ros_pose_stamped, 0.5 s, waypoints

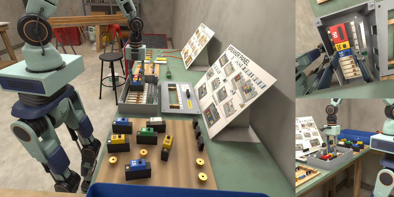R 349 233 77, 0 0 -100, 99 15 0, 43. Base. Camera 580 -583 486, -17 83 -53, 98 21 1
pose: {position: {x: 0.3490, y: 0.2332, z: 0.0765}, orientation: {x: -0.654, y: -0.757, z: 0.000, w: 0.000}}
gripper: {position: 0.0426}
base: {forward: 0.0000, left: 0.0000, turn_left: 0.000}

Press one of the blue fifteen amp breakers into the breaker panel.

pose: {position: {x: 0.3491, y: 0.2332, z: 0.0695}, orientation: {x: -0.654, y: -0.756, z: 0.000, w: 0.001}}
gripper: {position: 0.0328}
